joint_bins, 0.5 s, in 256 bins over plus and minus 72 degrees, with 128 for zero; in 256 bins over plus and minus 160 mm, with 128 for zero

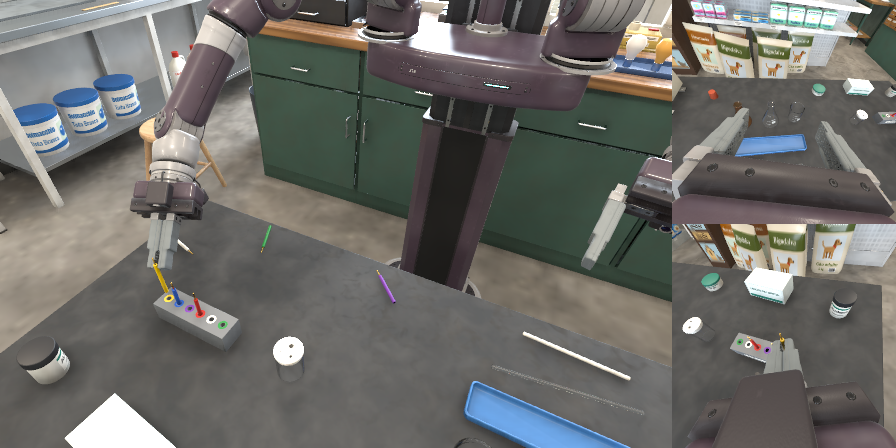R joints 22 64 34 42 95 37 -130, 686 -297 105, 74 34 -58, 44 -90 2, 5. L joints 25 10 60 84 -51 -41 -159, 560 293 249, 85 -17 -50, -22 -98 -4, 94. Torso joints 835. Camera 941 133 542, -68 -34 -65, -46 89 1

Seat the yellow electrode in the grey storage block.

128 129 130 126 133 129 127 1 128 128 128 128 128 128 128 255 128
